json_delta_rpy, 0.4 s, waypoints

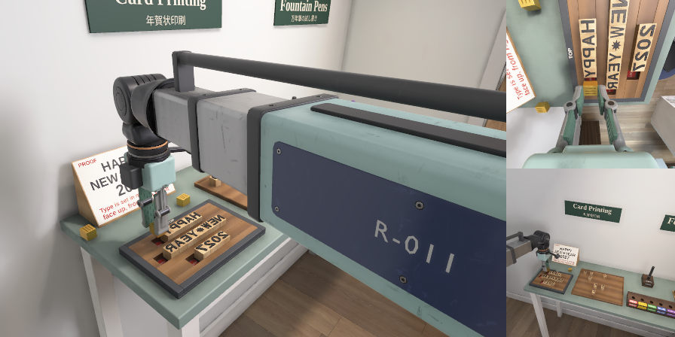R 395 -522 62, 0 0 -100, -70 71 0, 23. Base. Camera 294 6 434, -12 -89 -44, -99 11 5

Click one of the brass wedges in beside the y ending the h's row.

{"arm": {"position": {"x": 0.0, "y": 0.1, "z": -12.9}, "grip": 0.00}, "base": {"forward": 0.1, "left": -0.1, "turn_left": 0.0}}
